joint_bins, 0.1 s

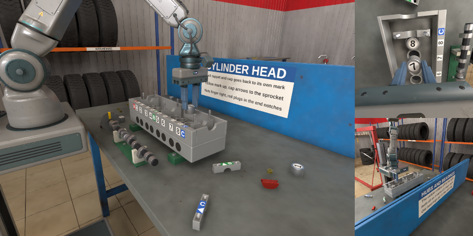R joints 10 29 -24 108 16 46 47, 483 -233 969, 0 0 -100, -100 -1 0, 32. Torso joints 544. Base. Camera 84 -740 1156, 53 78 -34, 82 -57 -1

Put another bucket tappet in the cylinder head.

129 130 129 129 129 125 127 50 128 128 128 128
